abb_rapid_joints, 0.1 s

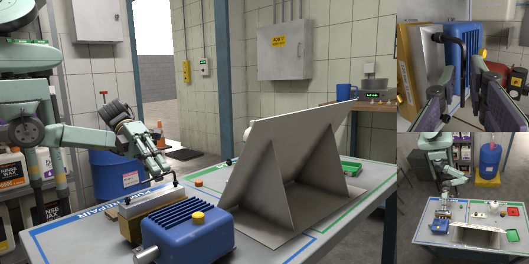R joints -70 71 69 124 129 67 -125, 818 42 142, 84 -20 -50, 49 -12 86, 17. Torso joints 589. Base. Camera 1293 -399 361, -60 77 -20, 79 60 -6
MoveAbsJ [-69.7,71.0,68.9,124.0,128.9,67.4,-124.6], vmax, fine, tool0;
g_MoveTo 17.0;
Set_torso [588.6];
Set_base [0.0,0.0,0.0];

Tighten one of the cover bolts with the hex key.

MoveAbsJ [-69.6,70.9,68.7,123.9,128.5,67.3,-124.5], vmax, fine, tool0;
g_MoveTo 21.4;
Set_base [0.1,0.2,0.0];
